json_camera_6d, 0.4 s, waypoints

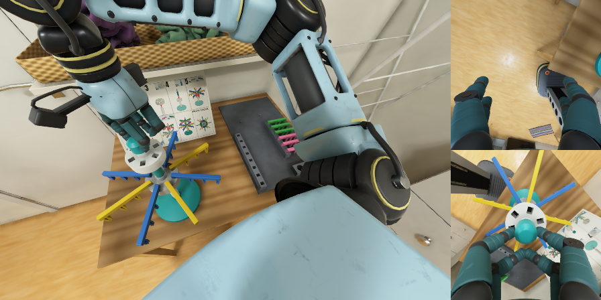R -167 -28 307, 0 57 82, -85 -44 30, 25, tips 18 -20 130, 19 21 131, -19 4 125, -19 -6 126. L -483 251 231, 0 59 81, 79 -50 36, 112, tips 19 66 131, 19 -66 131, -19 -66 131, -19 66 131. Base. Head -38 54. Camera 572, 0 -59 -81
{"right": {"position": [-0.167, -0.028, 0.307], "rotation": [-0.530, 0.695, -0.485, -0.848, -0.436, 0.302], "gripper": 0.025, "thumb": [0.018, -0.020, 0.130], "index": [0.019, 0.021, 0.131], "middle": [-0.019, 0.004, 0.125], "ring": [-0.019, -0.006, 0.126]}, "left": {"position": [-0.483, 0.251, 0.231], "rotation": [-0.616, -0.637, 0.463, 0.788, -0.499, 0.361], "gripper": 0.112, "thumb": [0.019, 0.066, 0.131], "index": [0.019, -0.066, 0.131], "middle": [-0.019, -0.066, 0.131], "ring": [-0.019, 0.066, 0.131]}, "base": [0.000, 0.000, 0.000], "head": [-0.663, 0.943]}

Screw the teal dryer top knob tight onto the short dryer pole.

{"right": {"position": [-0.158, -0.016, 0.297], "rotation": [-1.000, -0.012, 0.027, 0.025, -0.814, 0.580], "gripper": 0.011, "thumb": [0.019, -0.003, 0.124], "index": [0.019, -0.008, 0.119], "middle": [-0.019, -0.008, 0.120], "ring": [-0.019, 0.006, 0.121]}, "left": {"position": [-0.483, 0.252, 0.231], "rotation": [-0.616, -0.638, 0.462, 0.788, -0.498, 0.362], "gripper": 0.112, "thumb": [0.019, 0.066, 0.131], "index": [0.019, -0.066, 0.131], "middle": [-0.019, -0.066, 0.131], "ring": [-0.019, 0.066, 0.131]}, "base": [0.000, 0.000, 0.000], "head": [-0.654, 0.942]}
